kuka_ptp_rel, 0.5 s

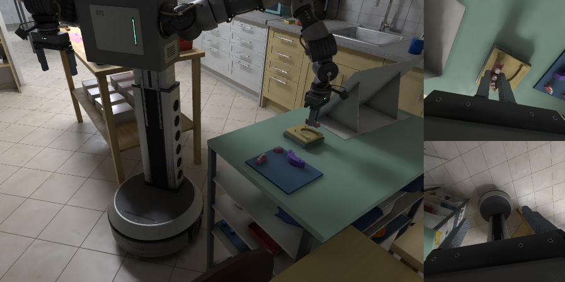R joints 116 13 -85 124 -84 27 -156, 380 -71 279, 0 0 -100, 0 -100 0, 110. L joints 39 120 -97 91 -36 22 137, 52 767 75, 0 0 -100, 92 -40 0, 17. Torso joints 762. Camera 1131 733 633, -79 -27 -54, -34 94 2

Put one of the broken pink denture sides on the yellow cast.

R: PTP_REL {A1 0.01, A2 -0.03, A3 0.01, A4 0.02, A5 0.00, A6 0.01, A7 0.05}
L: PTP_REL {A1 0.27, A2 -0.41, A3 -0.56, A4 -0.22, A5 0.35, A6 -0.20, A7 0.06}
L: GRIP(11.3)
